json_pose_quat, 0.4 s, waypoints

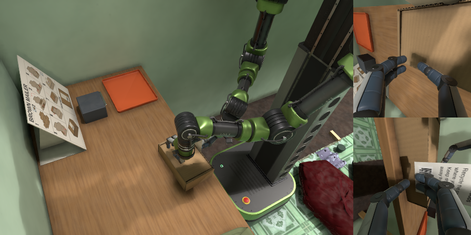R 470 -19 40, 88 6 -47, 47 3 88, 11, tips 0 -14 145, 12 15 147, -12 14 147. L 602 -17 100, 4 -56 -83, -6 83 -56, 22, tips 0 20 146, 12 -19 147, -12 -20 146. Base. Camera 915 514 1019, -33 -56 -76, -88 46 5
{"right": {"position": [0.470, -0.019, 0.040], "rotation": [0.351, 0.585, 0.627, 0.376], "gripper": 0.011, "thumb": [0.000, -0.014, 0.145], "index": [0.012, 0.015, 0.147], "middle": [-0.012, 0.014, 0.147]}, "left": {"position": [0.602, -0.017, 0.100], "rotation": [0.011, -0.033, 0.956, -0.292], "gripper": 0.022, "thumb": [0.000, 0.020, 0.146], "index": [0.012, -0.019, 0.147], "middle": [-0.012, -0.020, 0.146]}, "base": [0.000, 0.000, 0.000]}

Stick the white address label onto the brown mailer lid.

{"right": {"position": [0.468, -0.018, 0.040], "rotation": [0.351, 0.584, 0.627, 0.377], "gripper": 0.010, "middle": [-0.012, 0.013, 0.147]}, "left": {"position": [0.573, 0.028, 0.123], "rotation": [0.026, 0.145, 0.904, -0.402], "gripper": 0.010, "thumb": [0.000, 0.011, 0.143], "index": [0.012, -0.012, 0.145], "middle": [-0.012, -0.013, 0.145]}, "base": [0.000, 0.000, 0.001]}
